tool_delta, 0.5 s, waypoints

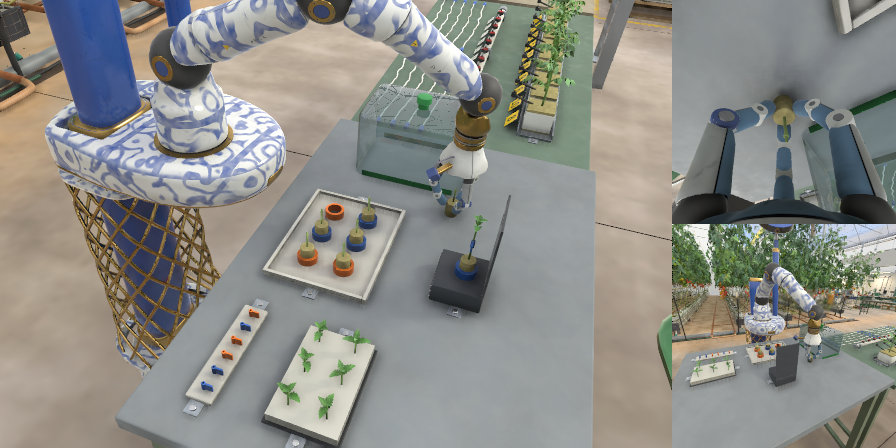R 262 683 885, -1 100 7, -16 -7 98, 23, tips 0 -20 147, 17 10 148, -17 10 148. Base. Camera 719, 2 65 76, 100 -3 0

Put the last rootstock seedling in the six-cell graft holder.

R503501480500500500484t500503498i495497497m505497497 B500500500
